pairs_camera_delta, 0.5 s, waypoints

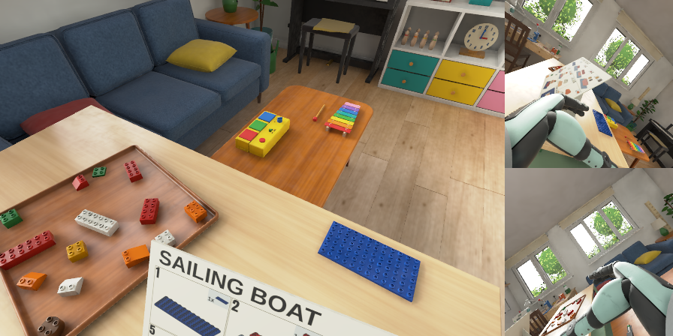R 637 -68 472, -89 33 -32, -45 -76 47, 81, tips 13 -10 103, 18 89 104, 3 90 105. L 390 360 157, 34 -54 77, 94 20 -27, 81, tips 13 10 103, 18 -89 104, 3 -89 105. Base. Camera 549, 0 -71 -70

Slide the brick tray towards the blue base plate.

R: position x=+0 y=-1 z=+2 rotation rx=-0.1 ry=+0.0 rz=+0.0 | L: position x=+1 y=-1 z=+0 rotation rx=-0.1 ry=+0.0 rz=+0.0 | base forward=+41 left=-122 turn_left=+14.4
